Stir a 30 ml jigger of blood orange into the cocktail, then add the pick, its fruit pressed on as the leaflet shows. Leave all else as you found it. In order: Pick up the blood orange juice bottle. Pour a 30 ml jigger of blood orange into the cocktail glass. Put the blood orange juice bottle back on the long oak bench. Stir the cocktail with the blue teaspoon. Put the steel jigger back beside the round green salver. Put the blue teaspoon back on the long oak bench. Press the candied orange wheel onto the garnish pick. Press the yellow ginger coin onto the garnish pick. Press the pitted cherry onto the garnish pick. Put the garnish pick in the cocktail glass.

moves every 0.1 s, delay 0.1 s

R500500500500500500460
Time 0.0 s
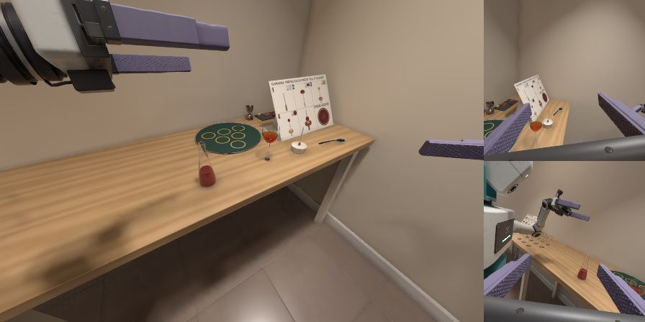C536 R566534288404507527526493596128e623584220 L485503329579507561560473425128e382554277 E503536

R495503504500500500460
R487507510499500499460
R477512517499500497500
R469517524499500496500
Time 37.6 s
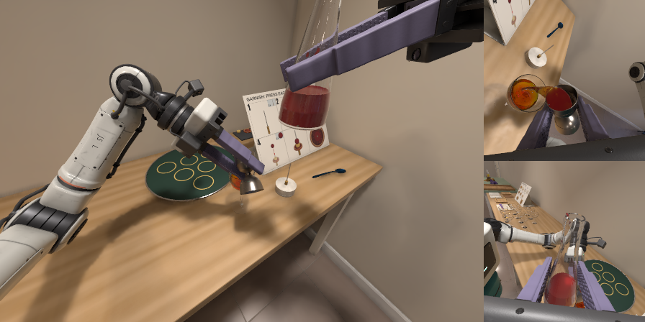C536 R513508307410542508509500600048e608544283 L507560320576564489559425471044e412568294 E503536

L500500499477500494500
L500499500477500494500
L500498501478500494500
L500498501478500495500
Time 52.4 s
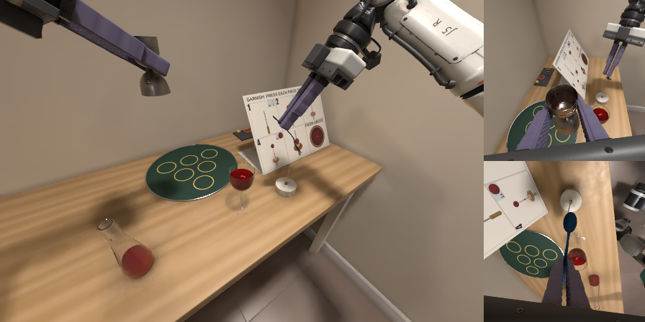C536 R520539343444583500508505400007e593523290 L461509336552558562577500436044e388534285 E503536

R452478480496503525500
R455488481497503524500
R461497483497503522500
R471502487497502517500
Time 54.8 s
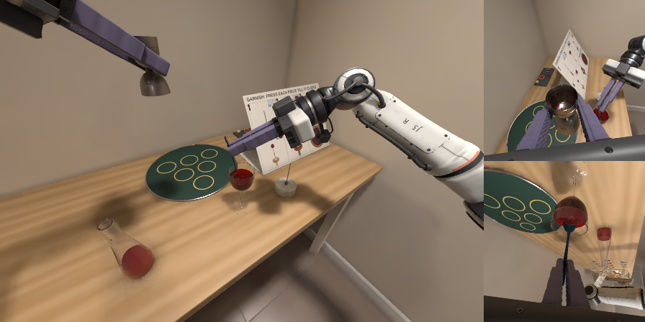C536 R493552331414550500500500400007e603549286 L462509336552558562577500436044e388534285 E503536

R512500496
R512500501
R511500506
R505500510
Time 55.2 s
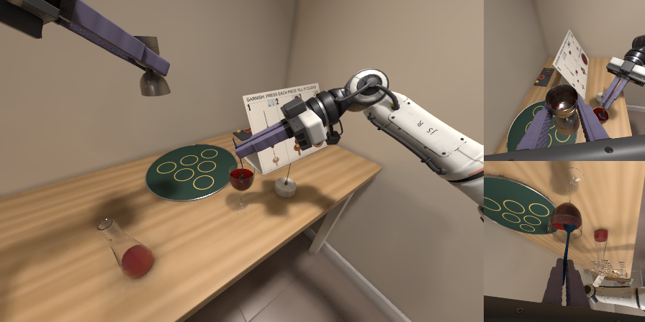C536 R498552332413550500500500400007e605550284 L461509336552558562577500436044e388534285 E503536

R499500510
R492500508
R488500505
R487500500
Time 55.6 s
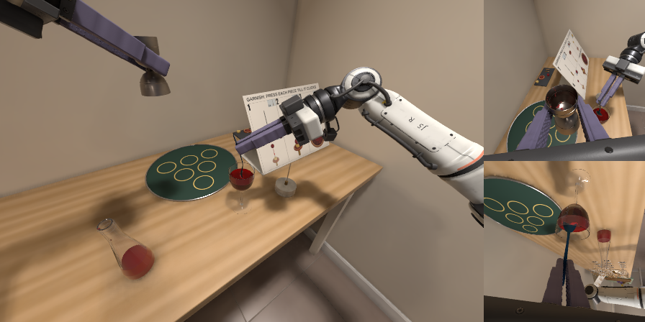C536 R496552335413550500501500400007e602549286 L461509336552558562577500436044e388534285 E503536

R489500495
R494499491
R499499490
R506500491
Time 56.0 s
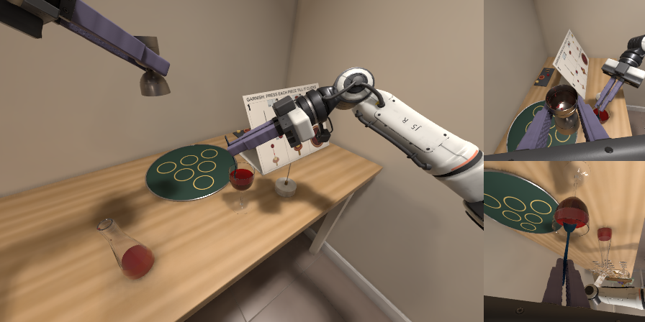C536 R493552332414550500500500400007e602549286 L462509336552558562577500436044e388534285 E503536

R511500494
R513500499
R512500503
R508500507
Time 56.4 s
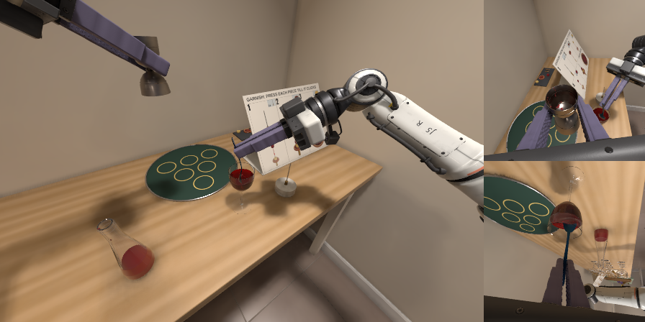C536 R498552331413550500500500400007e605550284 L461509336552558562577500436044e388534285 E503536

R503500510
R496500510
R490500507
R487500503
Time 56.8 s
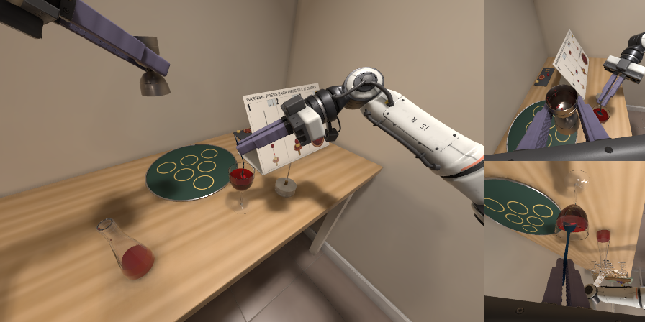C536 R497552335414550499501500400007e603549286 L461509336552558562577500436044e388534285 E503536

R487500498
R491500494
R495500491
R502500490
